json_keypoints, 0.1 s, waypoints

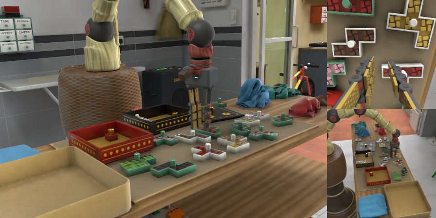R 655 -302 97, -2 1 -100, 97 -23 -2, 27. Base. Camera 1042 -1245 398, -47 85 -24, 88 47 -4
{"arm": {"points": [657.3, -303.2, 217.2, 632.6, -296.1, 97.7, 678.1, -307.1, 96.8]}, "base": [0.0, 0.0, 0.000]}

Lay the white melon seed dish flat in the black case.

{"arm": {"points": [677.1, -327.4, 217.9, 653.1, -325.6, 98.0, 699.8, -329.0, 97.8]}, "base": [0.3, -0.9, 0.000]}
